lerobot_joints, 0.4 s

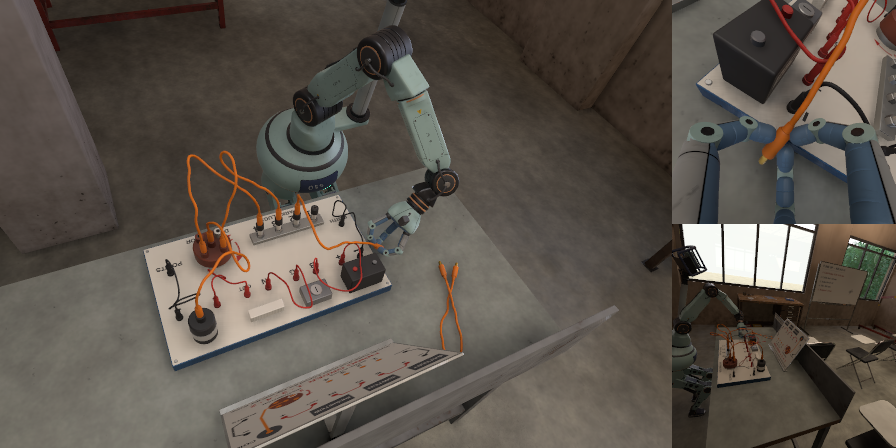R joints -18 20 108 -59 66 -129, 459 -42 48, 14 -74 -66, -99 -12 -7, 15, tips 0 -18 132, 13 8 131, -11 8 130. Torso joints 128. Base. Camera 1004 -530 1047, -52 33 -79, 43 90 10
{"j1.pos": -18.2, "j2.pos": 20.3, "j3.pos": 107.9, "j4.pos": -59.2, "j5.pos": 66.3, "j6.pos": -128.9, "grip.pos": 10, "thumb_x.pos": 0.0, "thumb_y.pos": -17.7, "thumb_z.pos": 132.0, "index_x.pos": 12.5, "index_y.pos": 8.0, "index_z.pos": 130.8, "middle_x.pos": -10.7, "middle_y.pos": 7.9, "middle_z.pos": 130.4, "t1.pos": 128.3, "forward.pos": 0.0, "left.pos": 0.0, "turn_left.pos": 0.0}

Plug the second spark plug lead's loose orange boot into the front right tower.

{"j1.pos": -18.3, "j2.pos": 19.3, "j3.pos": 107.6, "j4.pos": -58.6, "j5.pos": 67.2, "j6.pos": -130.2, "grip.pos": 0, "thumb_x.pos": 0.0, "thumb_y.pos": -12.4, "thumb_z.pos": 129.6, "index_x.pos": 10.2, "index_y.pos": 4.1, "index_z.pos": 128.5, "middle_x.pos": -9.5, "middle_y.pos": 3.8, "middle_z.pos": 128.3, "t1.pos": 128.2, "forward.pos": 0.0, "left.pos": -0.1, "turn_left.pos": 0.0}
